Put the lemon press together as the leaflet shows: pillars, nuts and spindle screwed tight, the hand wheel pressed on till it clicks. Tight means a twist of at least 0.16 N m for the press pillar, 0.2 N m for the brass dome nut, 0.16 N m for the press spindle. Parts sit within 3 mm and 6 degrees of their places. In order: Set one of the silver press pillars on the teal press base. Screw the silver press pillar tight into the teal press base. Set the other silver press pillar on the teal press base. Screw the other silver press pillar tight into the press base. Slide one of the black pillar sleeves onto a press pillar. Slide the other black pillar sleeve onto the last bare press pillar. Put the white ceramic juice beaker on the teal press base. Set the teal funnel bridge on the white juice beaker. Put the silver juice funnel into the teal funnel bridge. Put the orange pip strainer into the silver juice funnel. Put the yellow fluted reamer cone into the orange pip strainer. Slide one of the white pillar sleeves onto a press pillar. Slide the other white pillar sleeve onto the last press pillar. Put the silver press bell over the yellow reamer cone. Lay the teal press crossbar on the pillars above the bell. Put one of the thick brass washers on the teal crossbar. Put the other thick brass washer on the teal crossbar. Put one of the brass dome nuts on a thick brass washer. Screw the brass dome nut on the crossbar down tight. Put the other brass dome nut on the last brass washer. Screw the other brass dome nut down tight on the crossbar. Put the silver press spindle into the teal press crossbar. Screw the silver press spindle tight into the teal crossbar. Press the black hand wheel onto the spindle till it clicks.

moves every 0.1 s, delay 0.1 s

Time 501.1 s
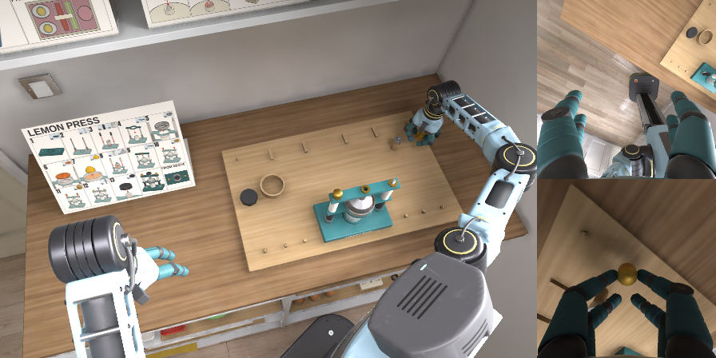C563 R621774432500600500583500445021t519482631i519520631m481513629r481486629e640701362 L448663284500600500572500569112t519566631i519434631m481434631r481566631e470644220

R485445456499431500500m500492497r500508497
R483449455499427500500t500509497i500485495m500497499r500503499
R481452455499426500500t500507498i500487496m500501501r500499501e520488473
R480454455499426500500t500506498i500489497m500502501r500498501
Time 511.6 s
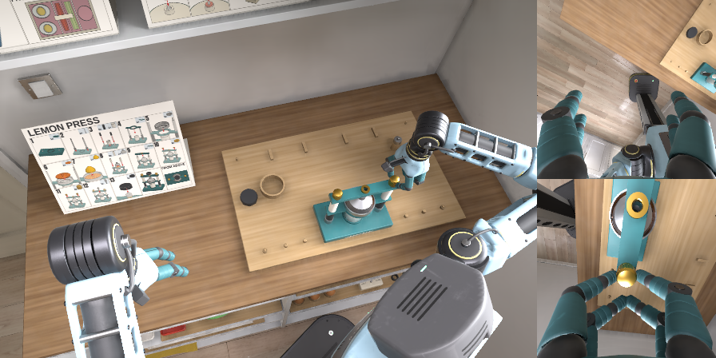C563 R587736375499600501460499591019t518483630i519518631m481505626r481495626e656690342 L448663284500600500572500569112t519566631i519434631m481434631r481566631e470644220

R501499488500567500500t501519492i500469484m500485492r500515492e502499496
R499499486500576500500t500519493i500470485m500486492r500514493e502499497
R496499486500580500500t500518493i500472486m500487493r500513493e501497499
R494499487500581501500t500517494i500473487m500488494r500512494e498497501
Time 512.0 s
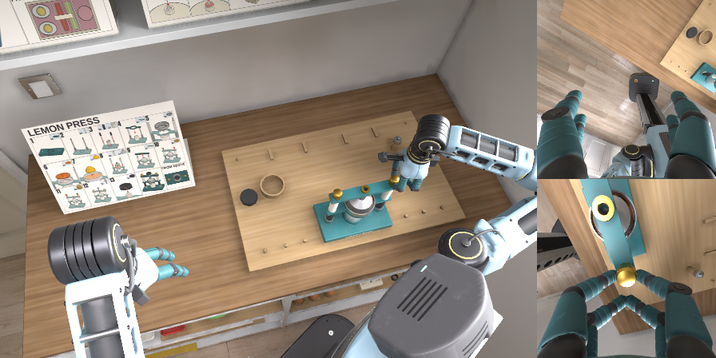C563 R587736373500600501516499599019t519482630i519518631m481505626r481494626e657689341 L448663284500600500572500569112t519566631i519434631m481434631r481566631e470644220

R492499489500582501500t500516494i500474488m500489495r500511495e496499505
R490499491500582501500t500515494i500475489m500490495r500510495
R488499493500582501500t500515495i500477490m500491496r500509496
R487499496500582500500t500514495i500478490m500492496r500508496
